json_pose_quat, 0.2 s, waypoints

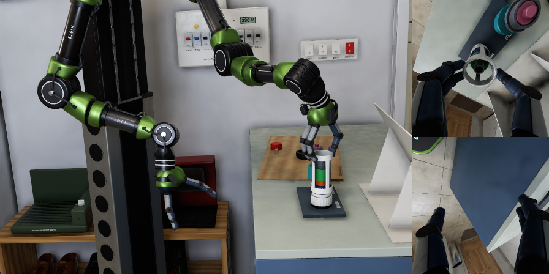R 296 -146 878, 47 28 -83, 42 76 50, 126, tips 0 -75 146, 12 74 147, -12 74 147. L 631 21 1045, -1 -1 -100, 47 88 -1, 52, tips 0 34 145, 12 -35 147, -12 -34 147. Base. Camera 1230 -1355 1500, -57 78 -26, 82 57 -5
{"right": {"position": [0.296, -0.146, 0.878], "rotation": [0.195, 0.275, 0.917, 0.214], "gripper": 0.126, "thumb": [0.000, -0.075, 0.146], "index": [0.012, 0.074, 0.147], "middle": [-0.012, 0.074, 0.147]}, "left": {"position": [0.631, 0.021, 1.045], "rotation": [0.002, -0.240, -0.971, 0.005], "gripper": 0.052, "thumb": [0.000, 0.034, 0.145], "index": [0.012, -0.035, 0.147], "middle": [-0.012, -0.034, 0.147]}, "base": [0.000, 0.000, 0.000]}

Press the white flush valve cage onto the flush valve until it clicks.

{"right": {"rotation": [0.193, 0.277, 0.916, 0.215]}, "left": {"position": [0.631, 0.021, 1.037], "rotation": [0.001, -0.240, -0.971, 0.001], "gripper": 0.037, "thumb": [0.000, 0.021, 0.143], "index": [0.012, -0.023, 0.145], "middle": [-0.012, -0.023, 0.145]}}
